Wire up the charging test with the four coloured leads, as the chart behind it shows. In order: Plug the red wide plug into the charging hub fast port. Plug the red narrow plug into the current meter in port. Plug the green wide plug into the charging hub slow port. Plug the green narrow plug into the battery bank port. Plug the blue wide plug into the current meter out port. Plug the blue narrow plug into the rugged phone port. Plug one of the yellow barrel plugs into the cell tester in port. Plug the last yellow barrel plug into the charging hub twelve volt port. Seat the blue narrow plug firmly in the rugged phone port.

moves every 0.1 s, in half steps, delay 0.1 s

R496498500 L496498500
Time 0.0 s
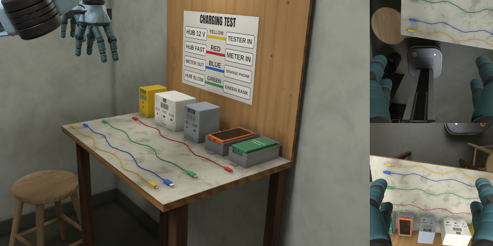C519 R441546526500600500430500571112t519434631i519566631m481566631r481434631e424514455 L411541593500600500570500429112t519566631i519434631m481434631r481566631e341503619

R496504500 L496504500
R496518500e500518500 L496518500e502520498
R496538500e500536500 L496538500e502538498
R498554500e500552500 L496556502e502554500
R498560500e500556500 L498562502e502558500
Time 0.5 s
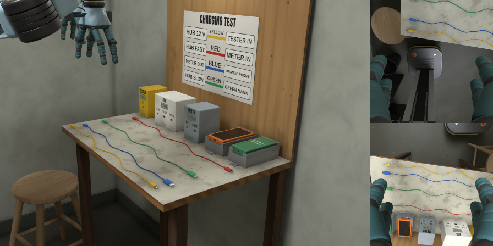C519 R441548525500600500430500571112t519434631i519566631m481566631r481434631e424516455 L411544593500600500570500429112t519566631i519434631m481434631r481566631e341505619

R498556500e500554500 L498556500e502556500
R496548500e500546500 L496548500e502548498
R496540500e500542502 L496540500e500544496
R496526500e502534504 L496528500e501536494
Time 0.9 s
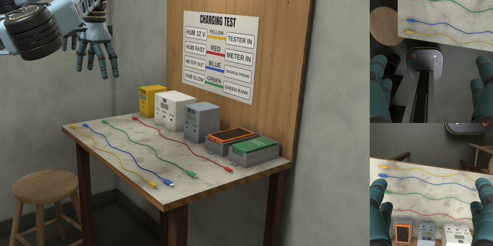C519 R441558525500600500430500571112t519434631i519566631m481566631r481434631e424525455 L411553593500600500570500429112t519566631i519434631m481434631r481566631e341514619

Le503522492
hold
hold
hold
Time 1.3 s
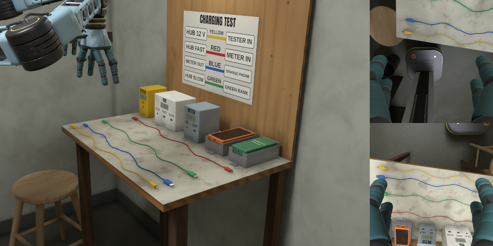C519 R441562525500600500430500571112t519434631i519566631m481566631r481434631e424530455 L411557593500600500570500429112t519566631i519434631m481434631r481566631e341519619

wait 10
L496500500
L498502496496500498500
L503506492489502493500
L510512485479502488500e494508515
L515516478470502484500e485510522
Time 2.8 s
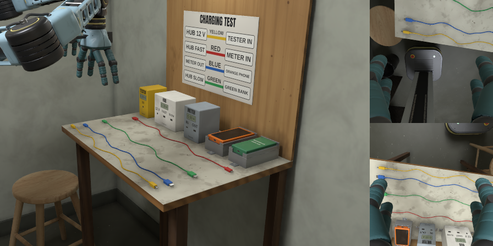C519 R441562525500600500430500571112t519434631i519566631m481566631r481434631e424530455 L412557592501600498570498429112t519566631i519434631m481434631r481566631e341519619

L520518468460500479500e483512528
L523516460451498474500e476518537
L527512455443494469500e469520543
L530502453433488466500e458524550
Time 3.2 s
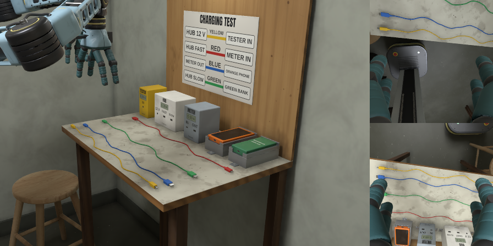C519 R441562525500600500430500571112t519434631i519566631m481566631r481434631e424530455 L416560587511597478568477431112t519566631i519434631m481434631r481566631e338521624

L531492457426480463500e454530553
L534478468418470460500e445536558
L538464486412458460500e437540559
L539456515408446461500e429540558
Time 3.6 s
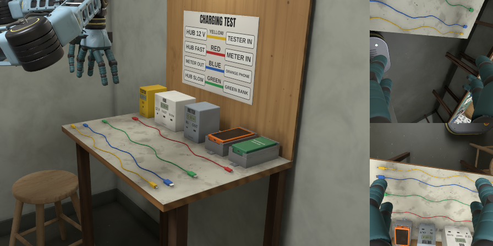C519 R441562525500600500430500571112t519434631i519566631m481566631r481434631e424530455 L422559579532578446565440453112t519566631i519434631m481434631r481566631e331525632

L538454551407432465500e423544556
L535462595409416469500e415546553
L526482642410400478500e410550548
L507514684415388488500
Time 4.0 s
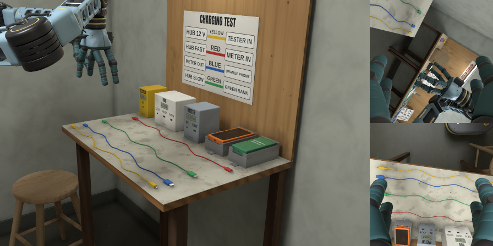C519 R441562525500600500430500571112t519434631i519566631m481566631r481434631e424530455 L429551584566535434556418513112t519566631i519434631m481434631r481566631e319531641

L479556721421376501500e397546536
L438602740430368516500e394544528
L389648749438362531500e393538520
L331686746446358548500e384536513
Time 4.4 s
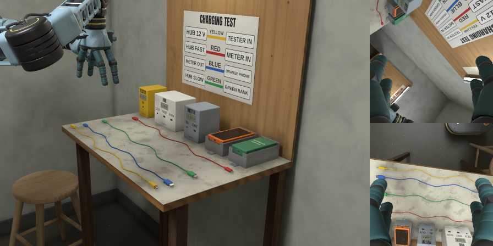C519 R441562526500600500430500571112t519434631i519566631m481566631r481434631e424530455 L429557617597512480523438575112t519566631i519434631m481434631r481566631e302538648

L260706752452352567500e375528504
L199690757453350579500e362514494
L162650745450360585500e359504482
L154602708445378578500
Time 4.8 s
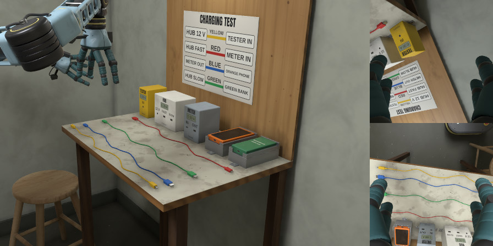C519 R441562525500600500430500571112t519434631i519566631m481566631r481434631e424530455 L396588661576544547468462587112t519566631i519434631m481434631r481566631e282543649

L167562649438396565500
L192536591434412553500
L226516539429426538500
L263500499429440526500
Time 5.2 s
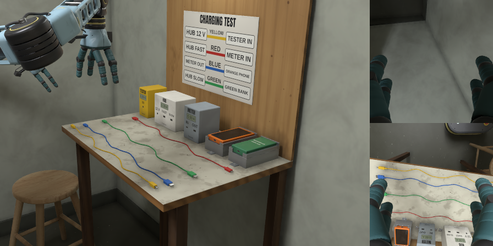C519 R441562526500600500430500571112t519434631i519566631m481566631r481434631e424530455 L341603690516581556433467567112t519566631i519434631m481434631r481566631e259541643

L300488473432452514500
L338478459439462505500
L370472455448472498500
L400470458457478493500
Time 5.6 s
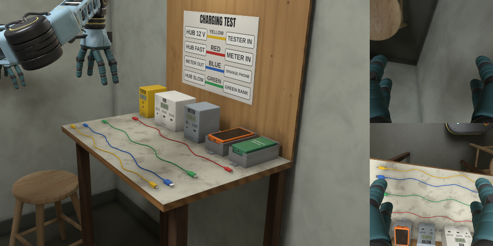C519 R441562526500600500430500571112t519434631i519566631m481566631r481434631e424530455 L305602688494597523418483554112t519566631i519434631m481434631r481566631e244539634

L428470463465484492500
L449476472475488493500
L470482480485494494500
L485490490492496497500
